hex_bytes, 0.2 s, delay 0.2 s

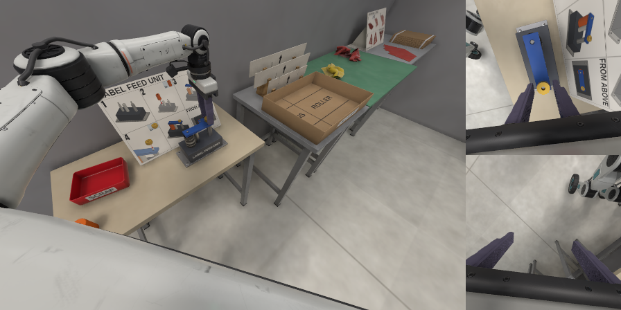R 546 201 58, 0 100 0, -97 0 24, 128. L -102 390 506, 0 100 0, -55 0 83, 41. Camera 543, 0 78 63, 100 0 0

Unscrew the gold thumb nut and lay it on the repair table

800800800800800800000800800800800800800B9A
